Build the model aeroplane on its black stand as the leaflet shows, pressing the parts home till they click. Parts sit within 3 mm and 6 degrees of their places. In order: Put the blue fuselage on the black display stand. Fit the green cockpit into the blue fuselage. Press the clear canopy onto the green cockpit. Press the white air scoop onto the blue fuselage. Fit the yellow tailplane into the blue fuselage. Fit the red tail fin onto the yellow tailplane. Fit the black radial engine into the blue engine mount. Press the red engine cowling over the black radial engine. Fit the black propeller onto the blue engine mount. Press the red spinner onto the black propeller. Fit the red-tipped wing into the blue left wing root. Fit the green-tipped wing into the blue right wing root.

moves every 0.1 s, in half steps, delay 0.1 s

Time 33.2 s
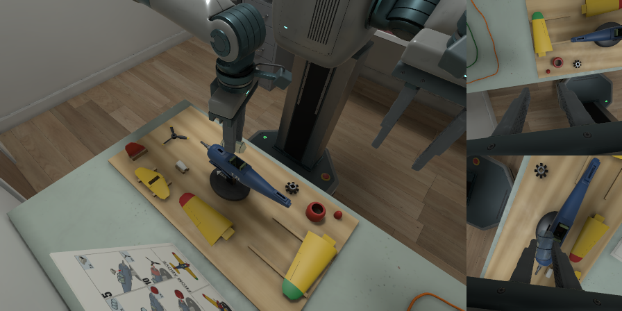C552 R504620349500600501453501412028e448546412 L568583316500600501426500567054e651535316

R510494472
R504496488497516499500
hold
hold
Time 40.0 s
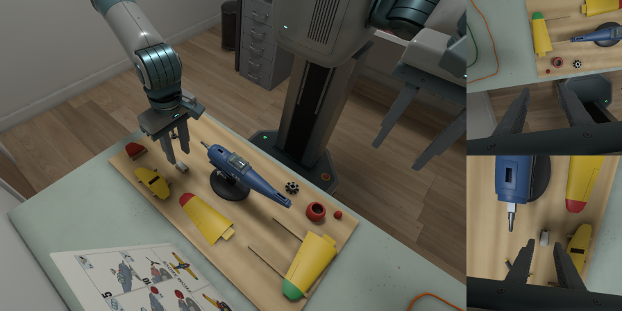C552 R468642358500600500432500426036e429559433 L568583316500600501426500567054e651535316

R501550502
R501540502
R499528503
R499516503
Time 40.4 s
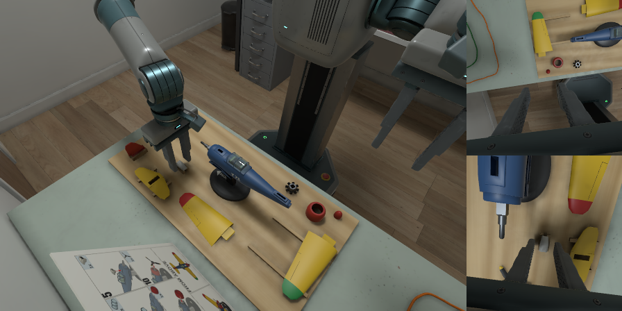C552 R468650358500600500432500427036e429563432 L568583316500600501426500567054e651535316

R499506503
hold
hold
R499498503500500500464
hold
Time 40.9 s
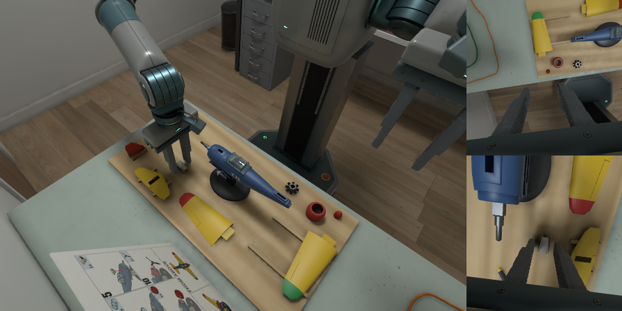C552 R468651358500600500432500427036e429565432 L568583316500600501426500567054e651535316

hold
hold
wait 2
R501490502
R501480502
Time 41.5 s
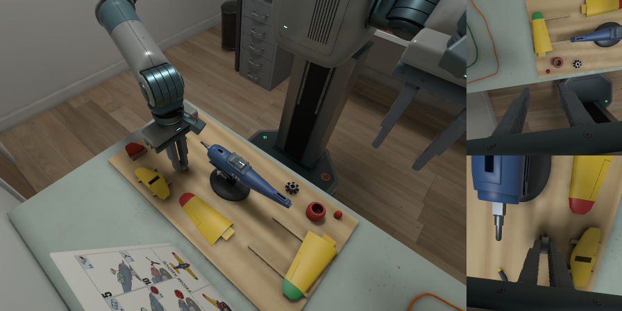C552 R468651358500600500432500427014e429565432 L568583316500600501426500567054e651535316

R501460502
R506438501
R514406500
R529378498
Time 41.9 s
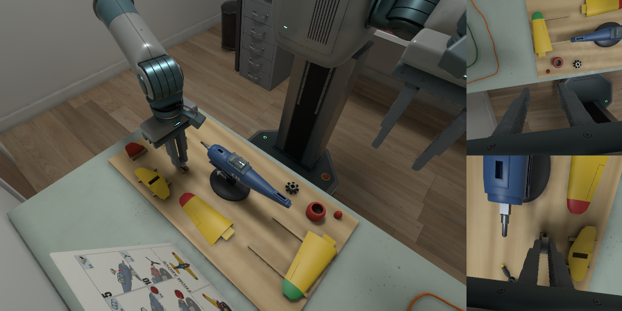C552 R468645358500600500432500427014e429562432 L568583316500600501426500567054e651535316

R554362491500498500500
R578362485e540414462
R608394480
R625434476
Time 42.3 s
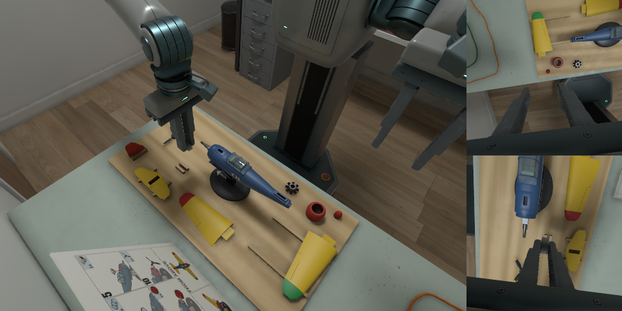C552 R474628356500600500432500426014e432551430 L568583316500600501426500567054e651535316

R617470479500498500500
R590488485
R554494491
hold
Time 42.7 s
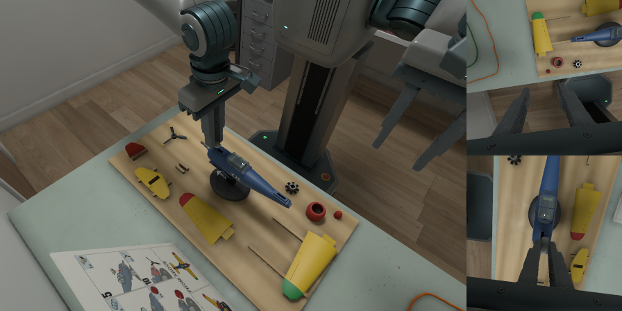C552 R492620353499600500433500426014e441545420 L568584316500600501426499567054e651535316

hold
hold
hold
hold
R498506501
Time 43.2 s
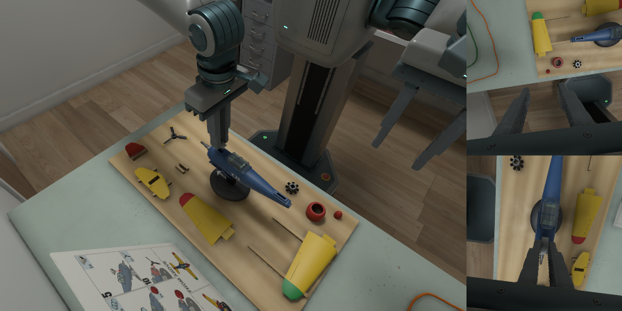C552 R495620352500600500433500426014e442545419 L568583316500600501426500567054e651535316

R498512501
R498514501500502500500
R500514500
R501510502
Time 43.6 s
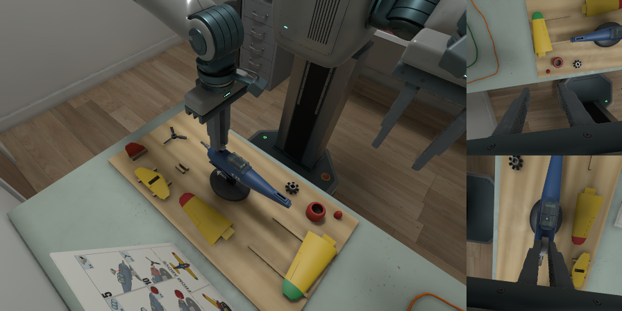C552 R495622352500600500433500426014e442546418 L568583316500600501426500567054e651535316

R501508502500500500500
R499506503
R499506503
R499508503
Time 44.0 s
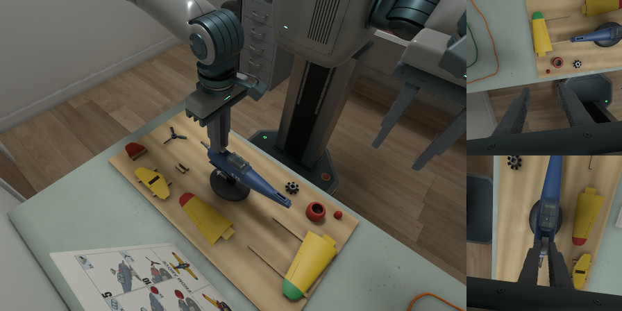C552 R495623351500600500433500426014e442547418 L568583316500600501426500567054e651535316

hold
R500504504
R499504503
hold
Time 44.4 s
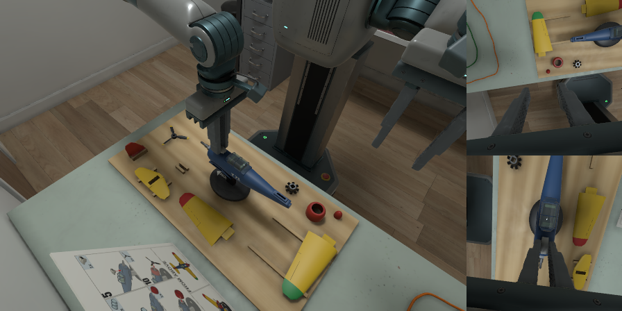C552 R495624352500600500433500426014e442547418 L568583316500600501426500567054e651535316

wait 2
R499502503
R499508503
R499514503
R499518503
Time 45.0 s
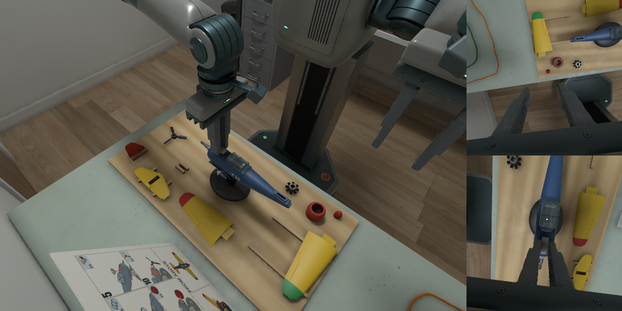C552 R495625352500600500433500426014e442548418 L568583316500600501426500567054e651535316

R499518503
R499524503
R499524503
hold
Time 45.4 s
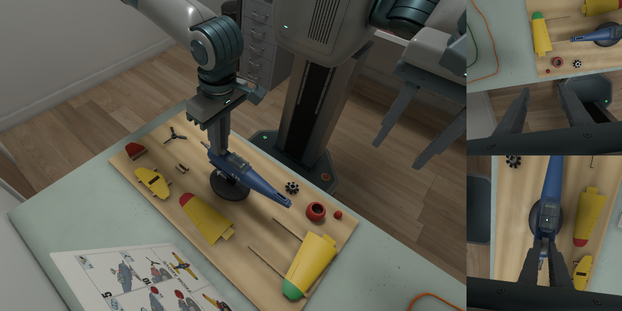C552 R495626352500600500433500426015e442549418 L568583317500600500426500567054e651535316

R499514503
R499504503
R499496503
R499490503
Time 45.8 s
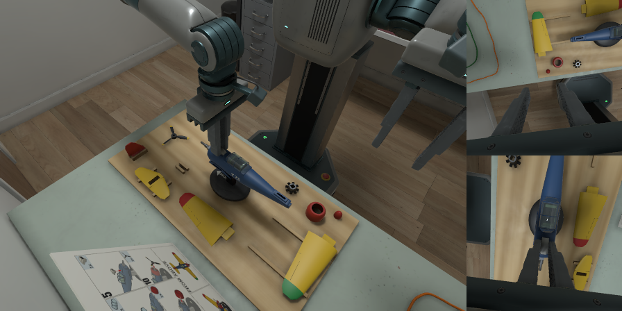C552 R495626352499600500433500426014e442549417 L568584316500600501426500567054e651535315

hold
hold
hold
R501492502
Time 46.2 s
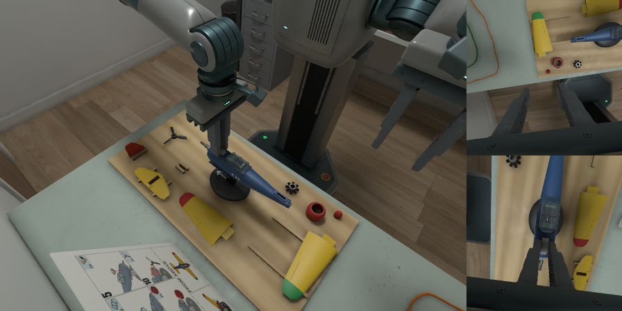C552 R495626352500600500433500426014e442548418 L568584316500600501426500567054e651535316

R501496502499500498515
hold
hold
R500502504500500500500
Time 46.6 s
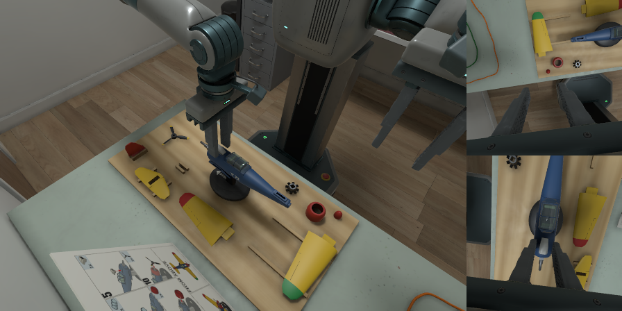C552 R495625351500600500433500426029e442548418 L568583316500600501426500567054e651535316

R499500503 L497498502497500499512
R499494503 L487500506497494499500
R499484503 L470504512500488500500
R499466506 L436512520500476500500e442470488
